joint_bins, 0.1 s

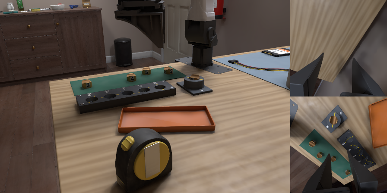R joints 13 -2 108 76 90 53, 278 -213 919, -1 0 -100, 65 76 -1, 44. L joints 0 25 77 79 89 3, 395 294 911, -1 -2 -100, -5 100 -2, 75. Camera 615 268 1035, -47 -79 -40, -85 53 -4

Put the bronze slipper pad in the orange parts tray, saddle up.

138 119 138 126 128 151 150 128 128 128 128 128 128 255
